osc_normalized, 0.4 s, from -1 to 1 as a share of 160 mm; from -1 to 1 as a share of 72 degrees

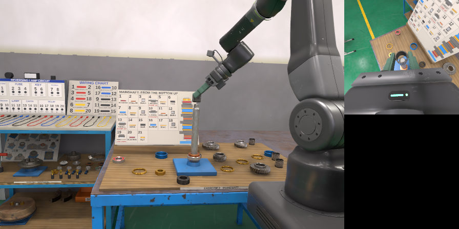R 532 208 329, 27 67 -70, 93 -37 0, 35. Base. Camera -460 409 403, 98 -10 -16, -10 -99 3

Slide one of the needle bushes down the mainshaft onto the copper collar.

[0.005, -0.002, -0.058, 0.000, 0.000, 0.000, 0.59, 0.000, 0.000, 0.000]
